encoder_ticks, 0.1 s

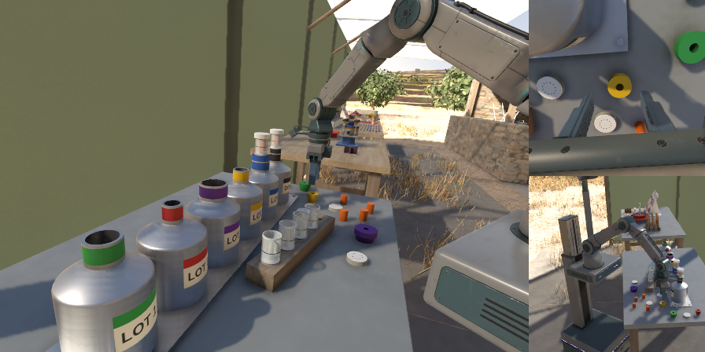R joints -1 52 -7 81 7 48 -43, 663 -31 84, 0 0 -100, 58 -81 0, 58. Torso joints 519. Base. Camera 16 622 338, 79 -55 -27, -56 -83 6
2034,2634,1972,2973,2127,2589,1554,58,519,0,0,2048

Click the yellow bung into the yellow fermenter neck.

2039,2649,1974,2967,2127,2578,1550,58,519,0,0,2048
